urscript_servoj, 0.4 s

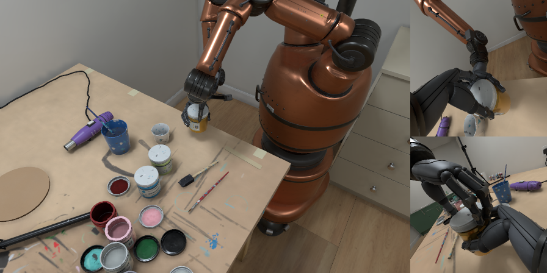R joints 3 76 6 104 -51 -58 65, 486 115 90, -5 97 -25, 100 6 1, 58, tips 12 5 105, 17 75 105, 3 77 106, -11 77 102. L joints -36 76 -72 96 86 87 -149, 479 111 129, 0 0 -100, 4 100 0, 64, tips 5 1 105, 20 -73 106, 6 -78 106, -10 -76 102. Torso joints 148. Camera 599 828 784, -13 -67 -74, -98 19 0
servoj([0.0595, 1.3262, 0.1014, 1.8080, -0.8969, -1.0124, 1.1300]) # right
rq_move(72) # right
set_thumb([0.012, 0.005, 0.105]) # right
set_index([0.017, 0.075, 0.105]) # right
set_middle([0.003, 0.077, 0.106]) # right
set_ring([-0.011, 0.077, 0.102]) # right
servoj([-0.6310, 1.3295, -1.2582, 1.6678, 1.4946, 1.5097, -2.5964]) # left
rq_move(54) # left
set_thumb([0.005, 0.001, 0.105]) # left
set_index([0.020, -0.073, 0.106]) # left
set_middle([0.006, -0.078, 0.106]) # left
set_ring([-0.010, -0.076, 0.102]) # left
set_torso([0.148])

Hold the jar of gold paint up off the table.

servoj([0.0544, 1.3367, 0.1226, 1.8705, -0.7286, -1.0843, 1.0151]) # right
rq_move(119) # right
set_thumb([0.015, 0.044, 0.095]) # right
set_index([0.017, 0.052, 0.103]) # right
set_middle([0.003, 0.063, 0.104]) # right
set_ring([-0.010, 0.070, 0.102]) # right
servoj([-0.7332, 1.2956, -1.2767, 1.8996, 1.7566, 1.3160, -2.3563]) # left
rq_move(101) # left
set_thumb([0.020, -0.033, 0.104]) # left
set_index([0.017, -0.054, 0.104]) # left
set_middle([0.003, -0.065, 0.104]) # left
set_ring([-0.010, -0.067, 0.102]) # left
